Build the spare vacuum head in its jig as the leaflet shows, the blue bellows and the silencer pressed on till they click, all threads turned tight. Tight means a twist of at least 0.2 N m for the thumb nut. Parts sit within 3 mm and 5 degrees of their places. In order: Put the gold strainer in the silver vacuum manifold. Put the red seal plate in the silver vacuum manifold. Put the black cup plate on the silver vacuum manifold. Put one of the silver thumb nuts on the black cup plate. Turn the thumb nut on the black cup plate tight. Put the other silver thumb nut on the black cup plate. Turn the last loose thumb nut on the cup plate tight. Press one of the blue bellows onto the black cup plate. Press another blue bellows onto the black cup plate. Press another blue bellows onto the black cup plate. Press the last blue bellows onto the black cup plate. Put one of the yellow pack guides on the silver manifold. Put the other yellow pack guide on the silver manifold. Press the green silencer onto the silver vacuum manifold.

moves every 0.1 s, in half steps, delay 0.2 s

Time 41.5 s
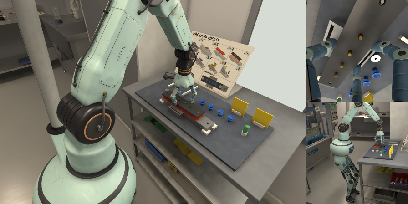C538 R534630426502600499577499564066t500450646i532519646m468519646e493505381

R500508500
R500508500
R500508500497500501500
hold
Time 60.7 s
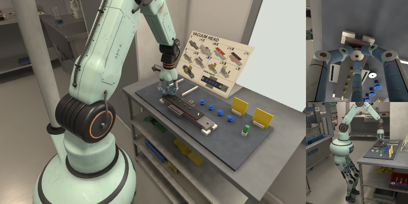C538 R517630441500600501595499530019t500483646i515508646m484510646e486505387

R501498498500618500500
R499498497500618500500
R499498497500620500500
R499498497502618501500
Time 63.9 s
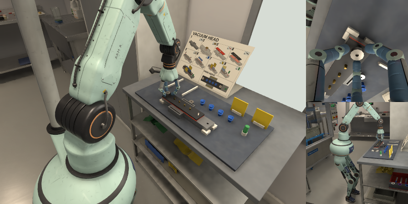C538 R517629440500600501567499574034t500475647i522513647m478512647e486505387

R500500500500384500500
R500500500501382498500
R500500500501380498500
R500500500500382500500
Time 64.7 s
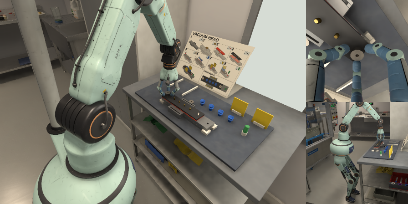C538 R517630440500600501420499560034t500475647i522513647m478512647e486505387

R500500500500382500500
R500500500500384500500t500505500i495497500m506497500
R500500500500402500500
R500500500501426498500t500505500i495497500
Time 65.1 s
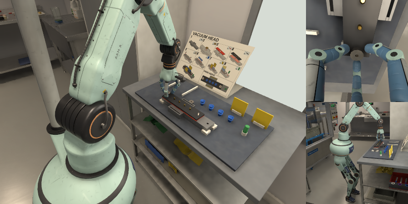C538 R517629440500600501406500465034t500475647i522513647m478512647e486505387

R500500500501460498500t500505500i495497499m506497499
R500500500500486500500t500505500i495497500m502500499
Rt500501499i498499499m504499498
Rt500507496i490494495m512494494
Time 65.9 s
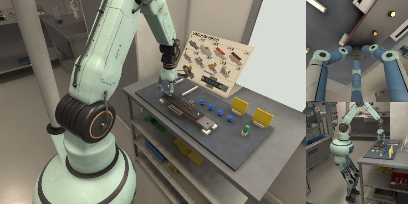C538 R517630441500600501430501429020t500482646i516509647m484508647e486505387

R501498498500610500500t500514493i481490489m519491489
R501498498499618502500t500516492i479489487m521489487
R501500498499618502500t500517491i477488485m523488485
R500500500500618500500
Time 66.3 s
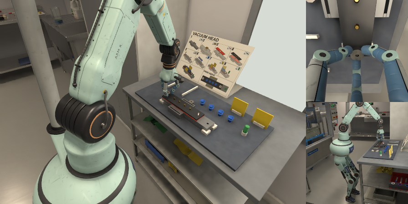C538 R517630441500600501400500497020t500482646i516509647m484508647e486505387

R498498499500618500500
R498498499500616500500m523489486
R500498500500618500500
R500498500500620500500
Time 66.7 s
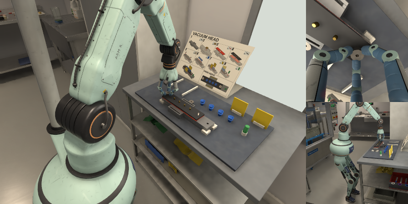C538 R517630440500600501434500575019t500483646i516509646m484508646e486506387

R500498500500618500500
R500498500502618501500
R500498500502618501500
R500498500500618500500
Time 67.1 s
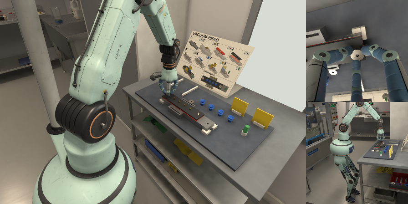C538 R517630440501600500516500599019t500482646i516509646m484508646e486506387

R500498500499618502500
R500498500500618500500
R500498500500616500500
R500498500502616501500
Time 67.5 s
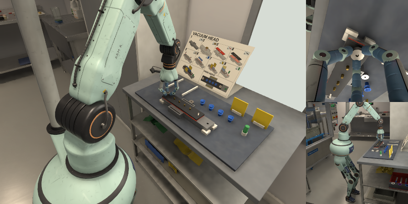C538 R517630440500600500587500550019t500482646i516509646m485508646e486506387

R500498500502618501500
R500498500500618500500
R502498501500618500500
R502498501500618500500
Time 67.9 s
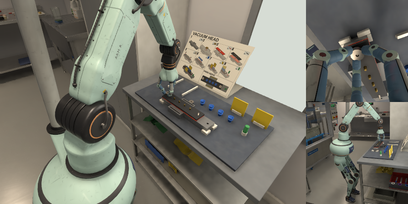C538 R517630440500600501594500465019t500482646i516509646m485508646e486505387

R500498500500618500500
R500498500500618500500
R501498498500614500500
R501498498500598500500
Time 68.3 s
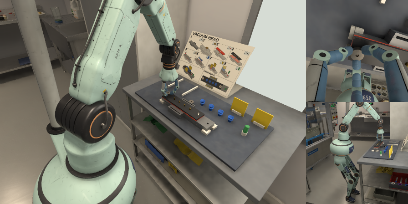C538 R517630441500600501543501410019t500482646i516509646m485508646e486506387

R501498498500574500500t500513494i482491490m518492491
R501498498500542500500t500504498i494497497m506497497
R501498498500514500500t500499500i501500500m499500500
Rt500497500i503501500m498501500
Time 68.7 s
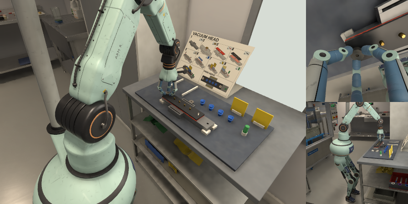C538 R517630441501600501469501405020t500482646i516509646m484508647e486506387

Rt500496500i504503500m496502500
Rt500495500i505503500m495504500
Rt500495500i503503500
Rt500498500m498503500
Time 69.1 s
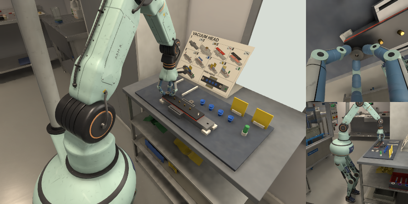C538 R517630440501600501466501406026t500479646i518510646m481509647e486505387

R500500500500494500500m500501500
R500500500500466500500
R500500500500432500500
R500500500500406500500
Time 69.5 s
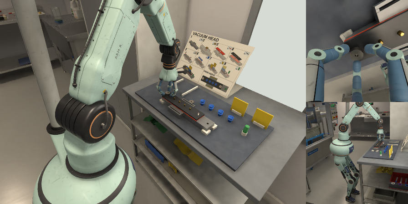C538 R517630440501600501471501404034t500475646i521513647m478513647e486505387

R500500500500390500500
R500500500500384500500
R500500500500384500500
R500500500500382500500
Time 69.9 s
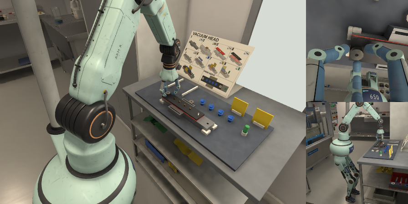C538 R517630440500600501542501409034t500475646i521513647m478512647e486505387

R500500500500382500500
R500500500500384500500
R500500500500384500500
R500500500500382500500
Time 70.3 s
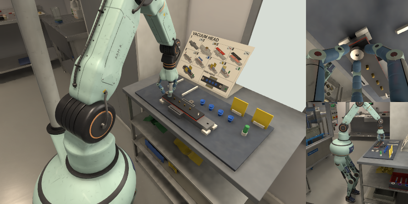C538 R517630440500600501597500475034t500475646i521513647m478512647e486506387

R500500500500384500500
R500500500500382500500
R500500500500382500500
R500500500500382500500
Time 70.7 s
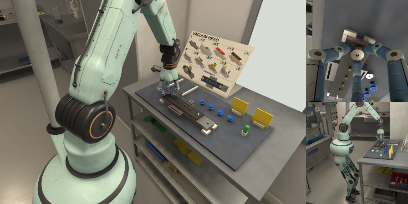C538 R517630440500600501587500549034t500475646i521513647m478512647e486506387

R500500500500380500500
R500500500501384498500
R500502500501382498500
R500500500500382500500
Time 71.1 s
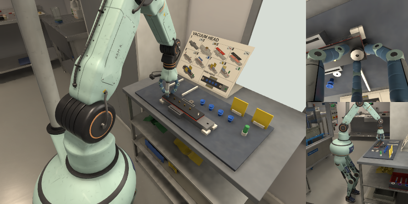C538 R517630440500600501517499599034t500475646i521513647m478512647e486506387

R500500500500384500500
R500500500500380500500
R500500500499380497500
R500500500501384498500
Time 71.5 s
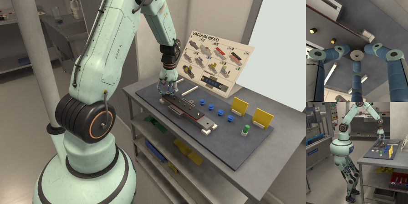C538 R517630440500600501427499568034t500475646i521513647m478512647e486506387

R500500500500382500500
R500500500500382500500
R500500500500386500500t500504500i496497500m505497500
R500500500501402498500
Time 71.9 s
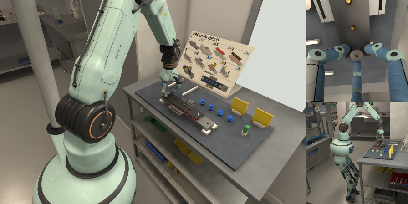C538 R517630440500600501400500498034t500475646i521513647m478512647e486506387

R500500500501424498500t500504500i496497500m505497499
R500500500500458500500t500504500i496497500m505497499
Rt500504501i496498500m505497500
Rt500499500i499499500m501500500
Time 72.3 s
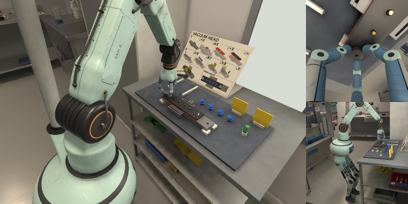C538 R517630440500600501427501432025t500479646i518510647m482510647e486505387

R500500500t500506497i491495495m509495495
R500500500500506500500t500513493i482489489m518490489
R500500500500534500500t500520489i475485482m526485482
R500500500500568500500
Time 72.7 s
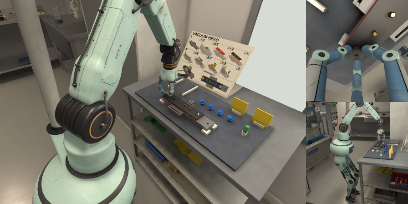C538 R517630440500600501431501428021t500481646i516509647m484509647e486506387

R500498500500594500500t500519490i476486484
R500498500500610500500m523484484
R500498500500616500500
R500498500499618502500
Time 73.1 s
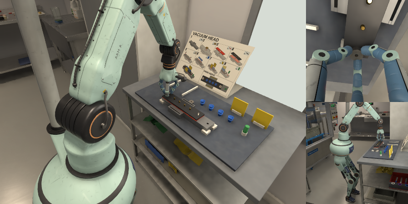C538 R517630440500600501406500465019t500482645i515508646m486510646e486506387

R501498498499618502500
R501498498500618500500
R501498498500618500500
R501498498500618500500m522483483
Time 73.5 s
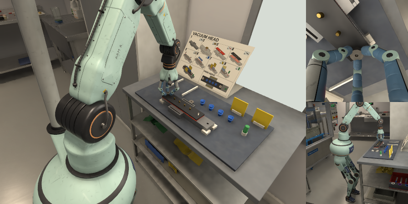C538 R517630441500600501419500559019t500482645i515509646m486510646e486506387

R501498498499618502500
R501498498499618502500
R499498497500618500500
R499498497500618500500
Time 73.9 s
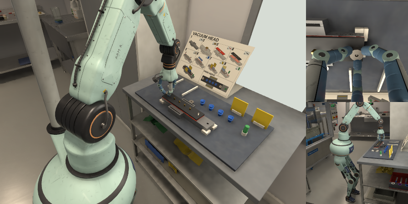C538 R517630441500600500494500600019t500482645i515509646m486509646e486506387

R499498497502620501500
R499498497502620501500
R498498499500618500500
R498498499499616502500m521482484
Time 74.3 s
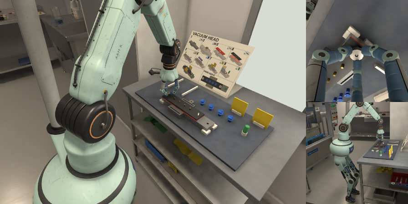C538 R517630441500600501565499576019t500482645i515509646m486509646e486506387

R498498499500618500500
R498498499500618500500
R498498499500618500500
R500498500500616500500
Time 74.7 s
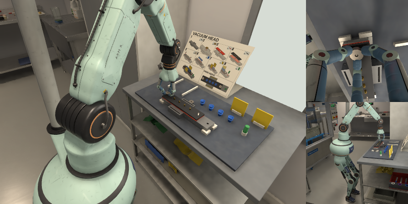C538 R517630440500600501600500497019t500482645i515509646m486509646e486506387

R499498502500618500500
R499498502502618501500
R499498502502618501500
R499498502500616500500
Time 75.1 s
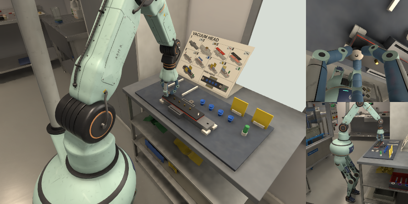C538 R517630440500600500552500415019t500482645i515509646m485509646e486506387

R499498502500598500500
R501498503500574500500t500515493i482489489m517487489
R501498503500542500500t500505498i493496497m506495497
Rt500499500i501500500m499500500
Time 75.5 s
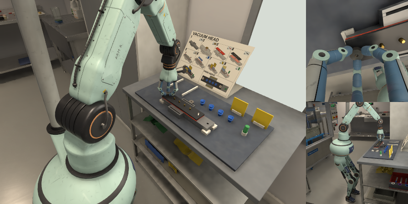C538 R517630440500600501484501401019t500482645i515509646m486509646e486506387

Rt500497500i502502500m497501500
Rt500495500i504502500m496502500
R500500500t500491500i508504500m491504500
Rt500493501i508504500
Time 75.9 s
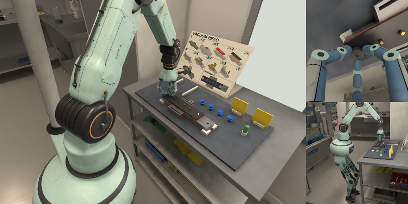C538 R517630441500600501466501406025t500479646i518511646m483511646e486506387

Ri505503500
R500500500500494500500m498501500
R500500500500466500500
R500500500500436500500
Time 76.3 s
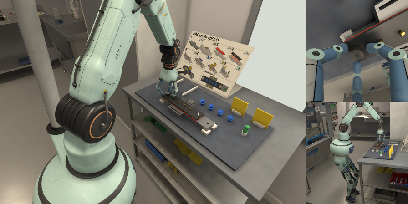C538 R517630441500600501466501406040t500472647i525514646m476514646e486506387

R501500498500410500500
R501500498500394500500
R500500500500388500500
R500500500501386498500
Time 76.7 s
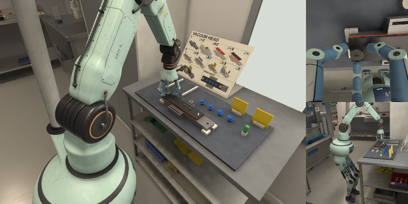C538 R517630440500600501509501400041t500471647i525514646m475514646e486506387

R502500501501388498500
R502500501500388500500
R502500501500388500500
R502500501500386500500
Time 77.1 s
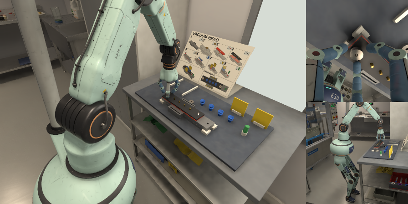C538 R517630440500600501581500441041t500471647i525514646m475514646e486506387

R500500500500386500500
R499500502500386500500
R499500502500386500500
R499500502501386498500
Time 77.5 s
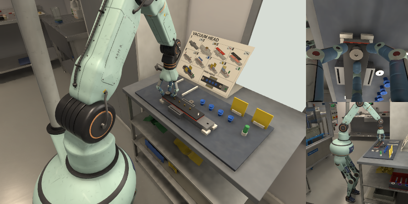C538 R518630441500600501598500521041t500471647i525514646m475514646e487506387

R499500502501388498500
R499500502500386500500
R497500501498388499500
R497500501498388499500
